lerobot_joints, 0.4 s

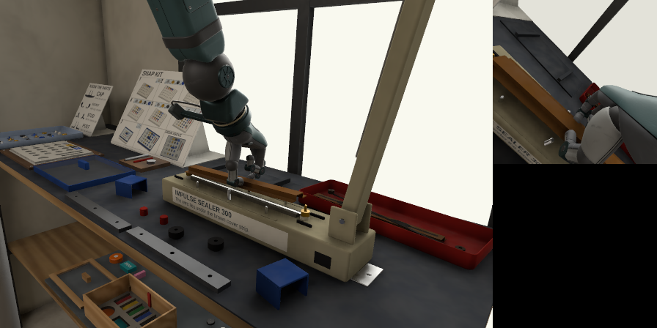R joints 88 39 113 -9 -1, 91 -557 80, -1 0 -100, 4 -100 0, 8, tips 19 31 107, 18 62 108, 6 45 63. Torso joints 700. Base. Camera -323 -80 310, 63 -72 -28, -75 -66 3
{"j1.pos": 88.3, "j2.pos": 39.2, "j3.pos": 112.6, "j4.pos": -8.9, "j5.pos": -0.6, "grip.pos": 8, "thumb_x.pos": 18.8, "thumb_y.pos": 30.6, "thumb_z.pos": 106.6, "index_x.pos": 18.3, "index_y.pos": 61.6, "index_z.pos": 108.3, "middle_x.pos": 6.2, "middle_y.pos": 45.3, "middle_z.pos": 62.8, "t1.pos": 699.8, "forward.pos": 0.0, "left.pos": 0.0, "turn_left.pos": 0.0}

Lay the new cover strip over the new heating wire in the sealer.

{"j1.pos": 88.3, "j2.pos": 41.1, "j3.pos": 112.2, "j4.pos": -10.4, "j5.pos": -1.1, "grip.pos": 0, "thumb_x.pos": 18.2, "thumb_y.pos": 35.0, "thumb_z.pos": 104.5, "index_x.pos": 19.3, "index_y.pos": 55.4, "index_z.pos": 105.6, "middle_x.pos": 6.2, "middle_y.pos": 45.0, "middle_z.pos": 62.8, "t1.pos": 699.9, "forward.pos": -0.1, "left.pos": 0.0, "turn_left.pos": 0.0}
